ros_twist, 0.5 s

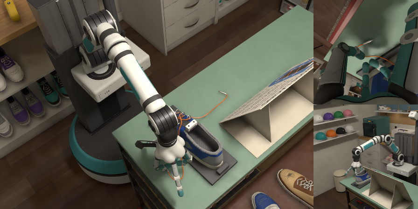R 686 -112 46, 11 0 -99, 21 98 2, 18, tips 0 -17 132, 113 -37 129, 10 14 133, -10 14 133, -113 -37 129. Base. Camera 1087 -420 1114, -48 33 -81, 66 75 -8

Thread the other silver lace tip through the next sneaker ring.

twist: {linear: {x: -0.016, y: -0.027, z: -0.052}, angular: {x: 0.01, y: 0.15, z: -0.21}}
gripper: {position: 0.014}
thumb: {thumb_x: 0.000, thumb_y: 0.004, thumb_z: -0.002}
index: {index_x: -0.002, index_y: 0.001, index_z: 0.004}
middle: {middle_x: -0.003, middle_y: -0.003, middle_z: -0.003}
ring: {ring_x: 0.003, ring_y: -0.004, ring_z: -0.003}
little: {little_x: 0.003, little_y: 0.001, little_z: 0.003}
cmd_vel: {linear: {x: 0.000, y: 0.000}, angular: {z: 0.000}}
